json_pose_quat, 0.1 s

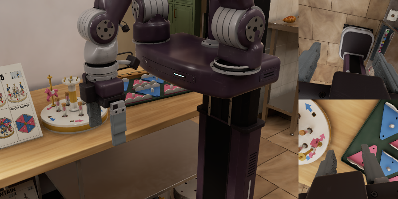R 24 -600 1046, 15 -18 -97, -82 -57 -2, 46. L 439 167 1107, 0 0 -100, 0 -100 0, 94. Base. Camera 745 771 1466, -53 -75 -40, -81 58 -2
{"right": {"position": [0.024, -0.600, 1.046], "rotation": [0.046, 0.880, -0.460, 0.106], "gripper": 0.046}, "left": {"position": [0.439, 0.167, 1.107], "rotation": [0.001, -1.000, 0.000, 0.001], "gripper": 0.094}, "base": [0.000, 0.000, 0.000]}

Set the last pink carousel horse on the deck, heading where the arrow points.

{"right": {"position": [-0.039, -0.595, 1.025], "rotation": [0.060, 0.880, -0.454, 0.126]}}
